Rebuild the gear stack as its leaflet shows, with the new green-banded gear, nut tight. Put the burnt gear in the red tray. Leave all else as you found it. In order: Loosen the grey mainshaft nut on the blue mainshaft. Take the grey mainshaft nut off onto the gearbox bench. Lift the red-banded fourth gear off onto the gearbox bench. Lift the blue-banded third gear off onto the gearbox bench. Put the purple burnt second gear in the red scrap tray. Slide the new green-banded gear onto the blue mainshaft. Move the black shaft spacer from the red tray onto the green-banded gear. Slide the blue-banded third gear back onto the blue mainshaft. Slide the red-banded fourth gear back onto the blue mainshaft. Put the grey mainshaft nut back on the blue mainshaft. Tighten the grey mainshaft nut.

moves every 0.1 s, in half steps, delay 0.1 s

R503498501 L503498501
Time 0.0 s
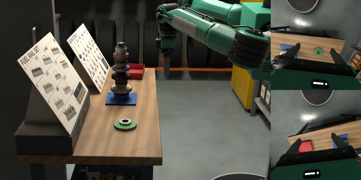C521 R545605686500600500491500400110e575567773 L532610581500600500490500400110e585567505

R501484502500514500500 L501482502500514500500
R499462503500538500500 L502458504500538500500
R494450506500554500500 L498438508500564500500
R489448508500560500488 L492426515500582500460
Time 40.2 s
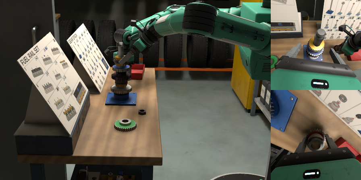C521 R488655687500600500431500572066e558583747 L490617640432571520528500596104e555553544

R504494498
hold
hold
R503514501 L495516503
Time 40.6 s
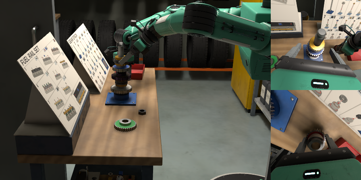C521 R488655686500600500431500572066e558583747 L490617640432571520528500596104e555553543

R503534501 L488534507
R503540501 L481540508
R501528502 L479532507
R503514501 L488518504
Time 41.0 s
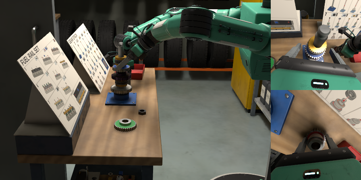C521 R487663686500600500431500572066e558588746 L485624641432571520528500596104e552557546

R504506500500500500518 L497506504500500500460
L501498502500500500460
R503498501 L500498500500500500460
L500500500500500500460
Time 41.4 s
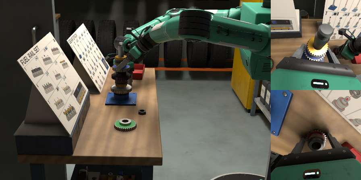C521 R488664686500600500431500572084e558588745 L485625642432571520528500596075e552558547

R501494502 L500500500500500500490
R503480501 L500500500500500500490
R503462501 L500498500500500500490
R502444499 L500496500
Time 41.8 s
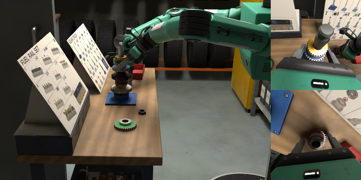C521 R488660687500600500431500572084e558586746 L485625642432571520528500596075e552558547

R504434498498500501526 L501488502
R507428487494500506500 L503462501e505478502
R510432476490500512500 L503428501e512460501
R515440469486500516500 L503392501e519450497
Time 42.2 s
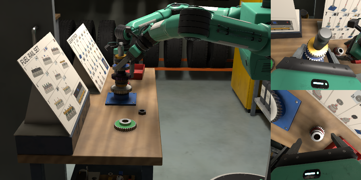C521 R488647684496600496431500572110e559579750 L485620642433572520528500596075e553554547

R518454466483500518500e511484526 L503376501e521446498
R516464462481500519500 L503372501
R515466460481500519500 L503372496
R515468460483500518500 L500402466
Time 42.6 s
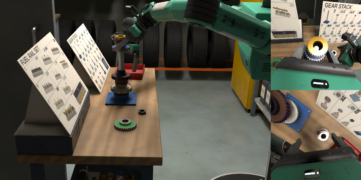C521 R491638676482597483431500572110e562576756 L485596641433572519528500596075e558543545

R515466460483500518500 L494440433
R514466459482500521500 L490482404e534516432
R514466459482500521500 L486510397e535526429
R518466461483500518500 L489542406e526540439
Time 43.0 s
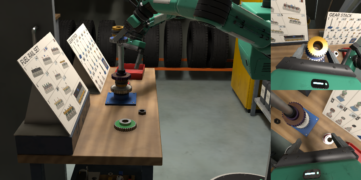C521 R494632667469590471431500572110e565576761 L482591624433571520528500596075e566545532

R516466462483500518500 L491566423e518546449
R513466461481500519500 L496586446499500503500e506550465
R512468459481500519500 L498596462e499552476
R504472452481500519500 L501600472e494550485
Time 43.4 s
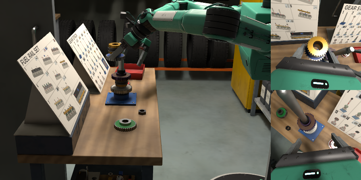C521 R497625658457581459431500572110e566576763 L480610610432571520528500596075e568555523

R496480446483500518500 L501600472e493550490
R481492442485500515500 L501602472e493552490
R470506443491500509500 L500602475e489554497
R468512456496500505500 L500602479e488554499
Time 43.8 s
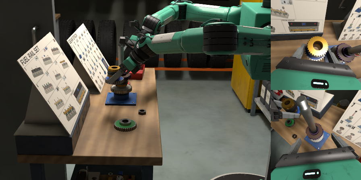C521 R493624646450572452431500572110e562580757 L479633605432571520528500596075e567566520

R476512472 L501598484e485558506
R487504489499500503500 L504584491e488548507
L505564497
L506528503
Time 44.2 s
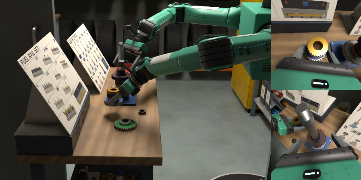C521 R489626642449571451431500572110e560582752 L478653602432571520528500596075e565576521

L506502503
R505498502
hold
hold
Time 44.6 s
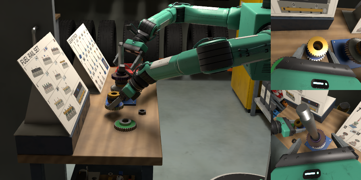C521 R489625642449571451431500572110e560581752 L479655602432571520528500596075e565577521

L503492501
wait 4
L504490503
R505498504
L504490503
hold
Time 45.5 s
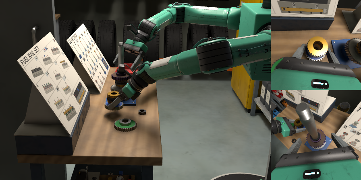C521 R489626642449571451431500572110e560582753 L478654602432571520528500596075e565577521

hold
hold
R500514496 L505512502
R496532488 L505532502
R490540485 L505538502
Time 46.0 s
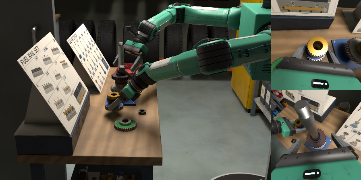C521 R488629641449571451431500572110e560584751 L479659602432571520528500596075e564579521

R488532486 L503524501
R495518491e493506483 L505510502
R501506497500500500460e496502488 L505504502501500502518
R501500502500500500460e497502495
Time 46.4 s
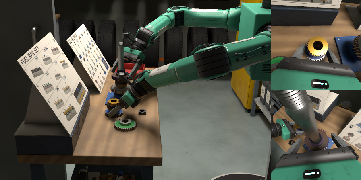C521 R486634639449571451431500572110e558586748 L478663602432571520528500596083e564582522

R501500502500500500460 L504500503
L503500501
L503492501
R503498501500500500460 L515488499
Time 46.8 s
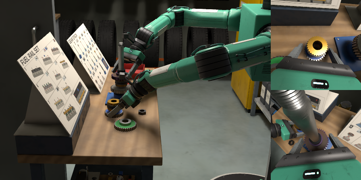C521 R486634639449571451431500572085e558586748 L479663602432571520528500596093e564583522

R504498503498500501490 L527480495
R504494503498500501490 L538470491
R503486501500500500490 L545464487
R503466501 L548458484
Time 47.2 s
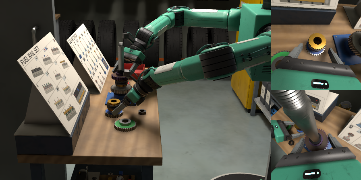C521 R486634639449571451431500572085e558586748 L484658600432571520528500596093e567581518

R503436501 L550456478500500500517e535476468
R505406502 L543462466
R505384502 L536472452
R504378503 L525482441
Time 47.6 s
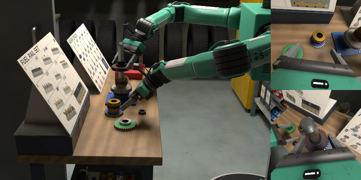C521 R486618639449571452431500572085e559577748 L494650593432570520528500596110e579576508

R505378502 L519484438
R504380503 L515488435
R505386509e506446494 L514492436
R507412539498506501500e515458519 L508504442
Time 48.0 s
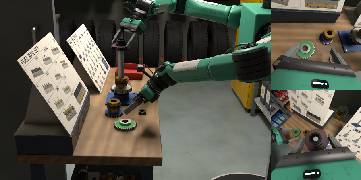C521 R486597639449571452431500572085e559569747 L497648580432571520528500596110e588576502

R513448575500514500500e524476546 L502518452
R515484605501518497500e534492568 L495528473
R514502617499520498500e541500578 L492526493
R515522619500522500500 L496516500
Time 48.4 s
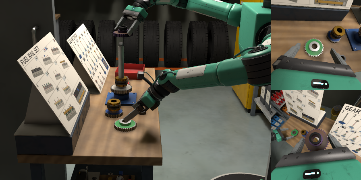C521 R488589658445572458440500580085e567562761 L496653572432571520528500596110e594578499

R517534613502522499500
R520546605502522499500 L503498501
R517556600500520500500
R516564598500520500500e541534555
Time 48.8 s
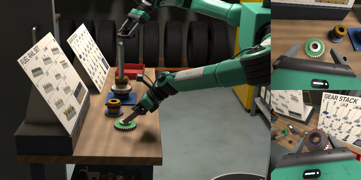C521 R491599680439573468453500588085e576567775 L496654572432571520528500596110e593578499

R516566598500520500500e544530554
R517566595501522502500e544530549 L503496501
R517566595501522502500e545534546
R517564593500520500500e546536544
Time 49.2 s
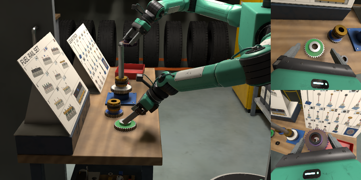C521 R493614700435572478467500595085e586574787 L496654572432571520528500596110e593578499

R517564595499520503500e546538539
R516564594499520503500e547536536
R517566593499520503500e547534534
R516574582499518503500e543536525
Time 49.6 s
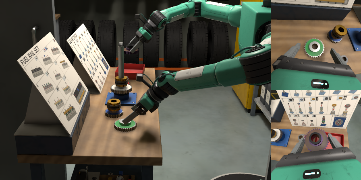C521 R495629720431572487482500598085e597581795 L496654572432571520528500596110e593578499

R513580568501514502500e530534518
R509578543501510502500e516532509
R507564521e502528499
R506534506
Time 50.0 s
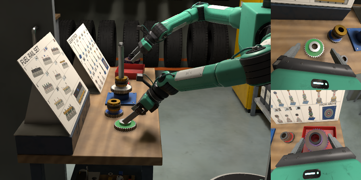C521 R497646730430571492489500599085e601588798 L496654572432571520528500596110e593578499

hold
hold
hold
hold
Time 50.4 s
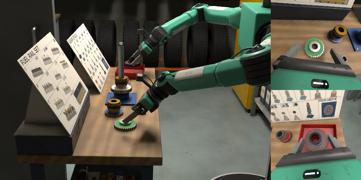C521 R497647730430571493489500599085e602589798 L496654572432571520528500596110e593578499

hold
hold
R504494498
R503494496 L502500499
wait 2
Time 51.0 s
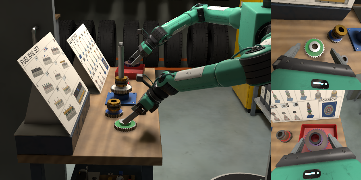C521 R497647730430571492489500599085e601589798 L496654572432571520528500596110e593578499

L504496498
hold
R504496498 L502500499
R505514497 L494518501
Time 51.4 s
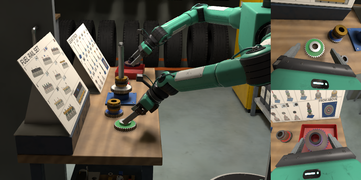C521 R497648730430571492489500599085e601589798 L496654572432571520528500596110e593578499

R506534494 L485534501
R506546494 L481536503
R508544494 L480530504
R507534496 L488518502
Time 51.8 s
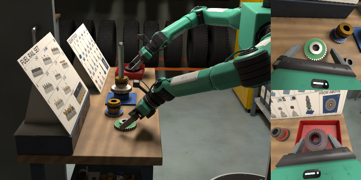C521 R497657729430571492489500599085e600594797 L491662572432571520528500596110e588581502

R505520497 L496506502500500500460
R504510498e493504495 L503500501500500500460
R502506499501500502518e494500497 L503500501500500500460
L502500499498500501460
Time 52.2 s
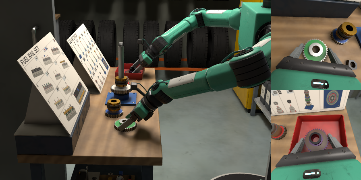C521 R497661728430571492489500599085e600595796 L491663572432571520528500596087e587581502

R503498501 L502500499500500500490
L502500499500500500490
R504496503 L500500500498500501490
R504484500 L500496500
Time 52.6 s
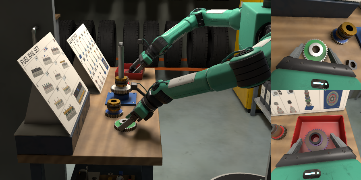C521 R498661728430571493489500599103e600595796 L491663572432571520528500596087e587581502

R503470501 L500488500
R502464499 L502458499
R503466501498500501461 L502424504
R504478500 L501396515501500502500
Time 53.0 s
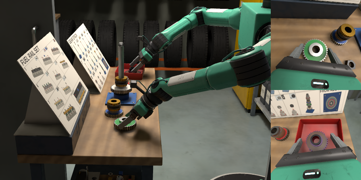C521 R497654728430571492489500599102e601593797 L490656572432571519528500596087e589578501

L502386529e500456504
L499388546e487452514
L498394560
L497402567
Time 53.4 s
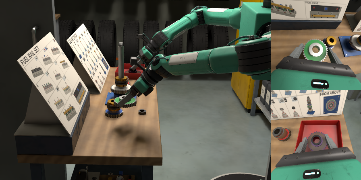C521 R498654728429570492489500599064e601593797 L490634581432571519528500596087e588569503

L496402570
L496402570
L498404569
L498406569e464446547
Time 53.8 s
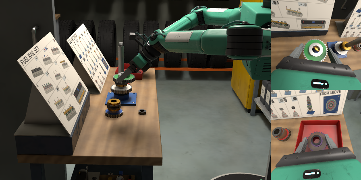C521 R498654728429570492489500599064e601593797 L489615595432571519528500596087e581560510

L496406570e464444551
L497410572e466446552
L498414578e463450558
L497428588e459454567
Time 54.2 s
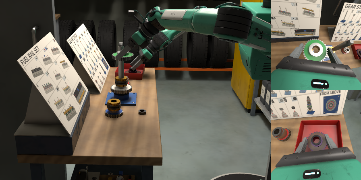C521 R498654728429570492489500599064e601593797 L487597611432571519528500596087e574548521

L494444596e454458579
R503498501 L494466605e449466588
L495480607e450474590
L498494590e458486579
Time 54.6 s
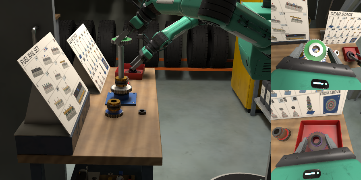C521 R498654728429570492489500599064e601593797 L485590633432571519528500596087e564541538

L497496567e469492562
L500496534
hold
hold
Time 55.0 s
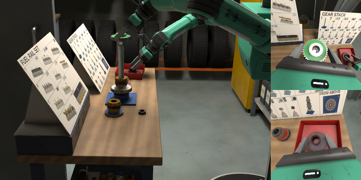C521 R498654729429570492489500599064e601593797 L484590642432571519528500596087e560539546

hold
hold
hold
R504502498 L504508498
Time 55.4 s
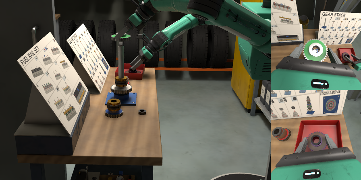C521 R498654729429570492489500599064e601593797 L484590642432571520528500596087e560539546

R503504496500500500460 L504520498
R501504497500500500460 L503528496
R499502498500500500460 L503526496
R501498497500500500460 L504526498
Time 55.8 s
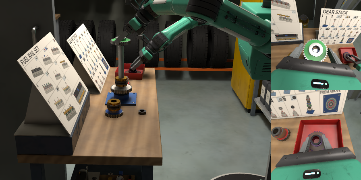C521 R497655728430571492489500599036e601593797 L484596642432571520528500596087e558542546

R504498498502500499490 L504530500
R504498498500500500490 L504544500
R502498499500500500490 L504558498e485526506
R502494499 L504570498e483532507
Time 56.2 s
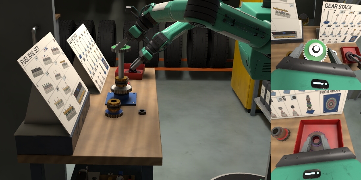C521 R498655728430571492489500599036e600593797 L484607642432571520528500596087e556547546

R502488499 L504572498e482534509
R502466495 L504576498
R502444490500498500500e496474500 L504572498
R499428478500494500500e489462497 L503568496
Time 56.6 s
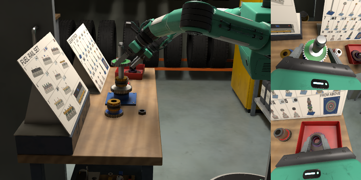C521 R497649727430571492489500599036e600590797 L484623642432571520528500596087e553554547

R496422463501490497500 L504560498
R494424446501484497500 L504544498
R493430436501482497500 L503530496
R493436431499480498500 L504512498
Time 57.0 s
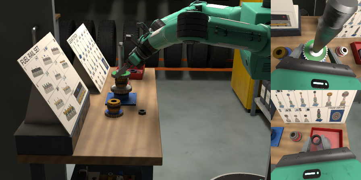C521 R496634718432572486479500598036e596583795 L484634642432571520528500596087e550561548

R494436429500478500500e463468472 L502506499500500500515
R493436427500478500500
R492438430500480500500 L502500499
R491438428499480498500 L502498499
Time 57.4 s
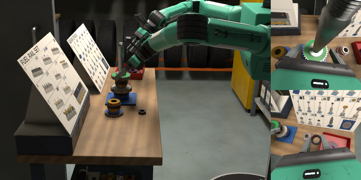C521 R494621703436572475464500593036e589577789 L484635642432571520528500596102e550562548

R492438430500480500500 L505494497
R492436430498478501500 L523482492
R494436429498478501500e463472461 L541466487
R495436430498480501500e465470460 L557452479
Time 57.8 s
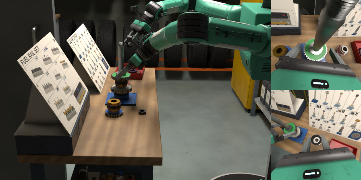C521 R492608688441573465450501587036e581571782 L488632641432571520528500596102e552559546

R494436429499480503500 L564448466
R494440429499480503500 L541474444
R492442425499480503500 L509502423
R490452422498484501500 L486526410
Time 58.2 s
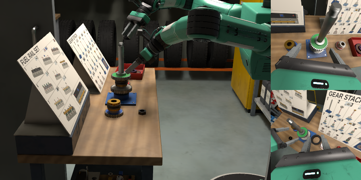C521 R491597675445572458439500579036e576567775 L496626632432571520528500596102e557556538

R489458415498486501500 L476534408e534526441
R490468413499490503500 L473536410e534522448
R491478414499492503500 L473536415
R493490413 L473542419
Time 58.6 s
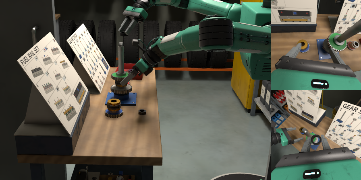C521 R488589654449571452432500573036e566563759 L490634611432571520528500596102e567562522

R491496419 L471546432
R492500434e475490441 L472550456
R495500453 L478548480
R499498478 L489530497
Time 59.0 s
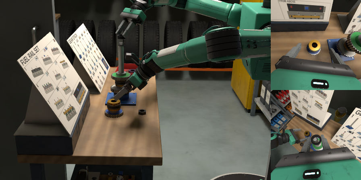C521 R486589640449571452431500573036e561561749 L485644600432571520528500596102e570567518

R503498496
hold
hold
hold
